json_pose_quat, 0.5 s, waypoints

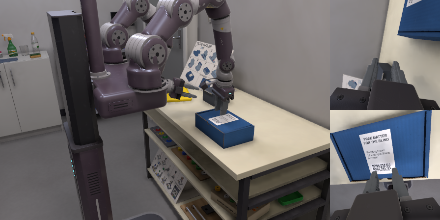R 432 -60 132, 4 17 -98, -1 -98 -18, 30. L 430 157 146, 92 -22 -31, -32 0 -95, 30. Base. Camera -246 -1017 635, 37 84 -39, 91 -41 -4
{"right": {"position": [0.432, -0.060, 0.132], "rotation": [0.088, -0.996, 0.007, -0.020], "gripper": 0.030}, "left": {"position": [0.430, 0.157, 0.146], "rotation": [0.345, -0.525, 0.616, -0.475], "gripper": 0.030}, "base": [0.000, 0.000, 0.000]}

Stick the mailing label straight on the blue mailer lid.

{"right": {"position": [0.442, -0.177, 0.153], "rotation": [0.030, -1.000, 0.006, -0.003]}, "left": {"position": [0.431, 0.164, 0.151], "rotation": [0.345, -0.524, 0.616, -0.476]}}
